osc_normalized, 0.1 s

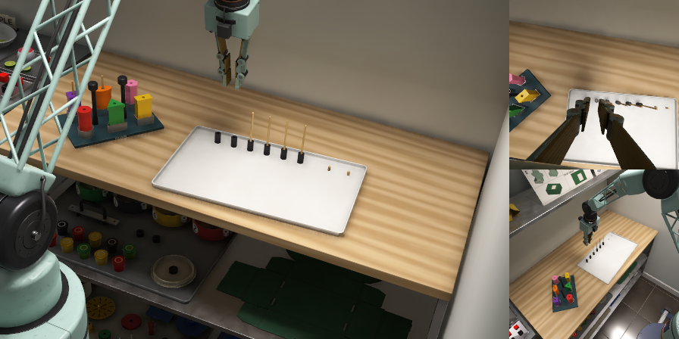R 892 -43 1073, 19 2 -98, 4 -100 -2, 22. Base. Camera -692 -732 1987, 76 29 -57, 40 -91 7

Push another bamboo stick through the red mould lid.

[0.008, -0.113, -0.049, -0.008, -0.008, -0.007, 0.75, 0.000, 0.000, 0.000]
